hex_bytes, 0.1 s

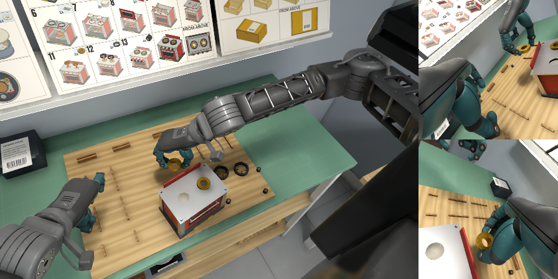R -42 616 393, -3 100 1, -99 -3 12, 31, tips 15 21 124, 24 66 126, 6 67 125, -10 40 61. L -199 587 256, 3 96 26, -11 27 -96, 32, tips 15 -14 108, 15 -79 109, 6 -43 74, -10 -40 66. Base. Camera 798, 7 79 61, 100 -9 0

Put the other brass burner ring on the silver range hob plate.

8D278A82C800800800D51800800800800800800800800800800800800800800800800800800A93800800800800800800800800800800800800800800800
